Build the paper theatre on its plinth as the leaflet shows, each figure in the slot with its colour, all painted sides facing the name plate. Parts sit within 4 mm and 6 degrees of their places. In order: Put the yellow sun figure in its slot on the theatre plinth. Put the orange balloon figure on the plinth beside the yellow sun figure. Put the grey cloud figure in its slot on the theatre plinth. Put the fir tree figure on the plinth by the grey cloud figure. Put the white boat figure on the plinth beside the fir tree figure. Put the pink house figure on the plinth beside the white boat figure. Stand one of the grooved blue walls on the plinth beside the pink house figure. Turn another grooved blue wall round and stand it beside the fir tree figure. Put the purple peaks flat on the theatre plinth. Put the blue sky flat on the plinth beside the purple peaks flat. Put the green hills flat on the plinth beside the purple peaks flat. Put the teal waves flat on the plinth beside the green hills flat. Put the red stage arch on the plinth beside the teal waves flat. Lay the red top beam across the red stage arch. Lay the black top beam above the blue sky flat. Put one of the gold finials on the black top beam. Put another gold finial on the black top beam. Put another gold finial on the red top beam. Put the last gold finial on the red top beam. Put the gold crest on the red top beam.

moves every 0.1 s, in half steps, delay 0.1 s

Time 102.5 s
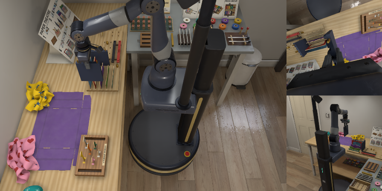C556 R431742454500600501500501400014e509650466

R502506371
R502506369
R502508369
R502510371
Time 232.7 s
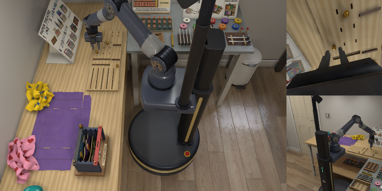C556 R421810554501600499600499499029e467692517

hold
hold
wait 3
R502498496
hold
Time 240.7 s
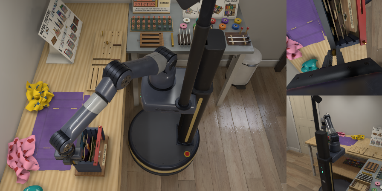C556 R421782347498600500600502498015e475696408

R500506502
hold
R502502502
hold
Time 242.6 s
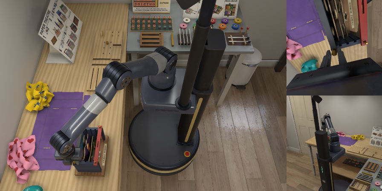C556 R420783347498600500600502498023e475697407

R502498504
hold
hold
R502486504
R503470506
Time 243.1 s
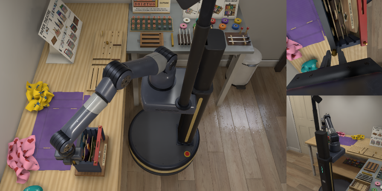C556 R421783347498600500600502498023e475696408

R503452508
R504442516
R505438548
R507444584500500500507
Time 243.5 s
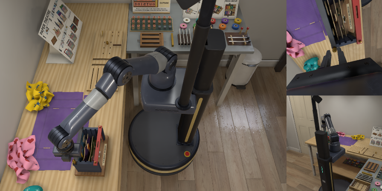C556 R421774349498600500600502498023e476691410

R508458610
R509476626
R510490630
R510496628
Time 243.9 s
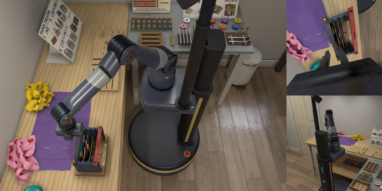C556 R422765371498600500600502498030e481674425

R509502626502498498500
R508506628
R508510630
R510512628
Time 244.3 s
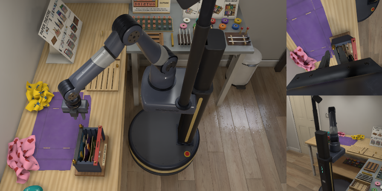C556 R424765399499600500600501499030e486664440

R510514628
R508514628
R508516628
R510518628
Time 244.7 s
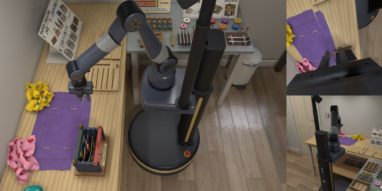C556 R426769427499600499600501499030e489658453

R509520626
R507520626
R508522628
R507522626
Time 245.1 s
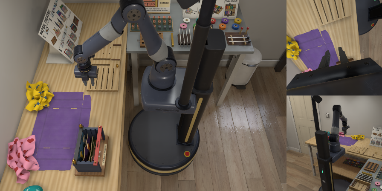C556 R428773455499600499600501499030e490657463

R507524626
R508526628
R505526626
R506526628
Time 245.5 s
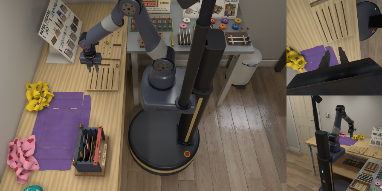C556 R430778483500600499600500499030e487658474

R505528626
R507530624
R507530626
R507530624
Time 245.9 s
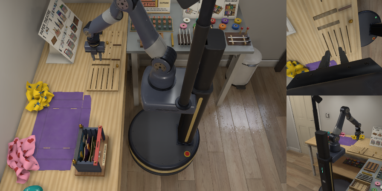C556 R432785510500600499600500499030e483663488

R507532626
R507532624502498498500
R505534626
R505536624502500500500
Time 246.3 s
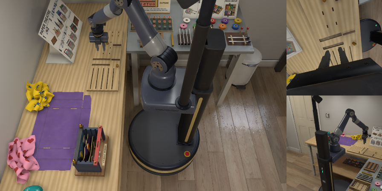C556 R434792537500600499600500500030e480671504

R507540624
R509540620
R506540608
R503540588
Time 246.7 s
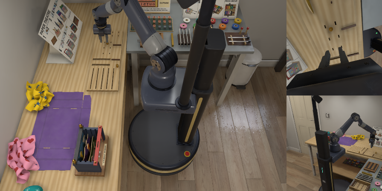C556 R435800564500600499600500500030e478684520

R502536556
R501530528
R501520510
R500512502
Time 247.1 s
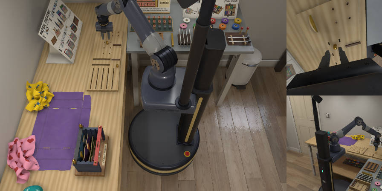C556 R436809578500600499600500500030e477694529

R500506498
hold
hold
hold
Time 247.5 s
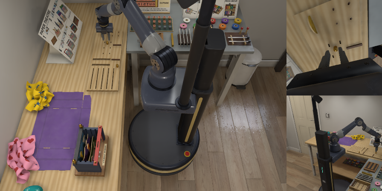C556 R436810578500600499600500500030e476696529

hold
hold
R502498496
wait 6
R504514496
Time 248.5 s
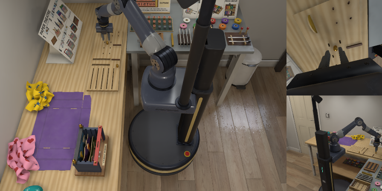C556 R436810578500600499600500500030e476695529

R507528491
R505534493
R502530498
R502524498
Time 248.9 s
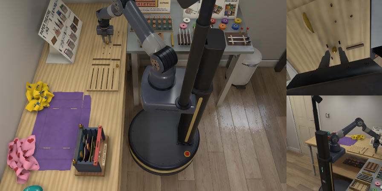C556 R437815577500600499600500500030e476698530

R502514500
hold
hold
R502498498500500500470
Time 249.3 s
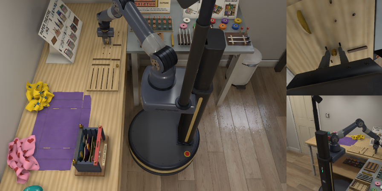C556 R437819577500600499600500500030e475700531

hold
hold
hold
hold
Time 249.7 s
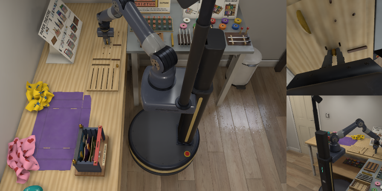C556 R437819577500600499600500500015e475700531

hold
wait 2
R500484500
R501468494
R503458472
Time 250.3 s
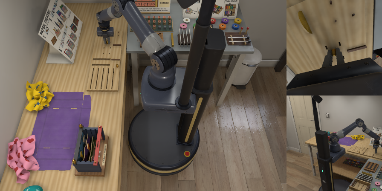C556 R437817577500600499600500500015e475700531

R504454443
R505454413
R506456391
R505460379500500500500
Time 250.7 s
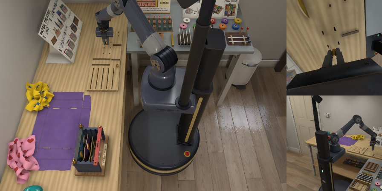C556 R437808562500600500600500500015e476688523

R507462375
R507464375
R507466375
R507468375
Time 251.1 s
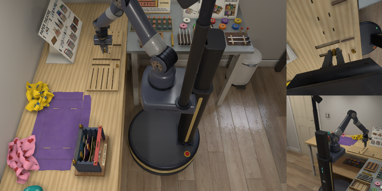C556 R438800535500600501600500500015e478674507

R507468375
R507470375
R507472375498502500500
R506472373
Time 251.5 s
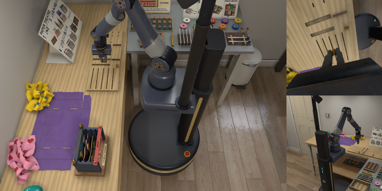C556 R440793507500600501600500499015e481664490

R507472375
R506472373
R507474375498500500500
R505474375
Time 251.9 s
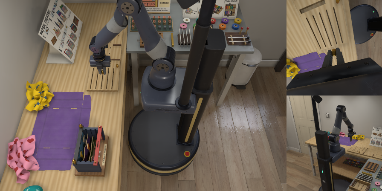C556 R441787480500600501600500499015e487658475

R505476375
R505476375498500500500
R505476375
R506478371
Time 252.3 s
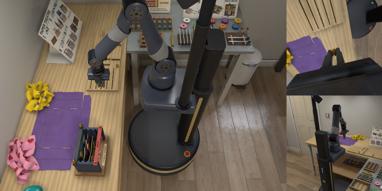C556 R442782453499600501600501499015e493656463

R506480371498500500500
R505480373
R505482373
R505484373
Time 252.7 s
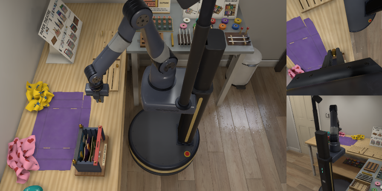C556 R444777425499600501600501498015e495656452

R505486373
R506494383
R504502401
R501512436
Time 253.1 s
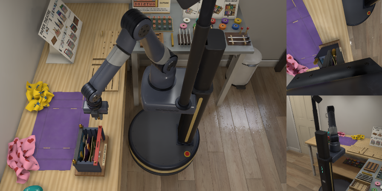C556 R445776398499600501600501499015e494659440

R501518468
R501516490
R500512498
hold
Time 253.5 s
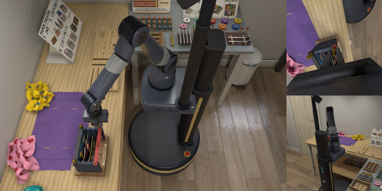C556 R445779392499600501600501498015e492663434

R500502502
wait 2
R500498502
hold
R500498504
hold
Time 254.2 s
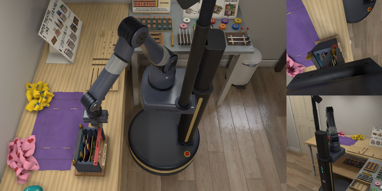C556 R445780392499600501600501499015e491663434

R500498504
hold
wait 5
R504500502
R506500501
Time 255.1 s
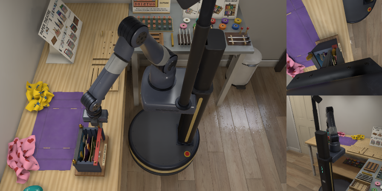C556 R445780392499600501600501498015e491663434

R506502501
R504504502
R502506502
R500508502
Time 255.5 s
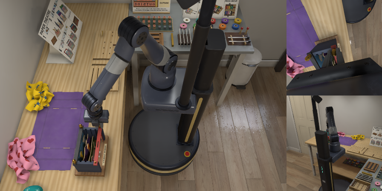C556 R446780392499600501600501498015e491663434

R500508502
R500508502
R500508502
R500508502
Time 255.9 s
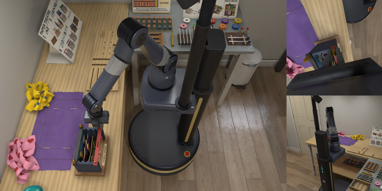C556 R446782392499600501600501499015e490664433

R502506502
hold
hold
hold
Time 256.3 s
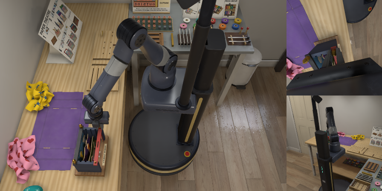C556 R446783392499600501600501498015e490664432

R500500502500500500510
R500500502500500500508
R502500502
hold
hold
